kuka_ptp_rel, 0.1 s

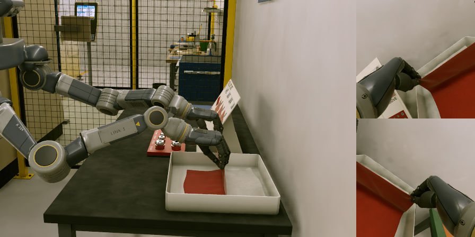R joints 22 66 -49 57 25 -46 23, 783 -198 135, 44 2 -90, 90 4 44, 0, tips 15 44 125, 23 52 126, 4 51 125, -13 47 122, -27 49 109. L joints 1 73 -55 46 13 -49 45, 786 20 135, 44 -2 -90, -90 5 -44, 0, tips 16 -42 125, 22 -51 126, 4 -48 126, -13 -47 121, -27 -49 109. Torso joints 538. Base. Camera 681 -1221 554, -2 96 -27, 100 3 2

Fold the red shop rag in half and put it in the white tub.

; hold
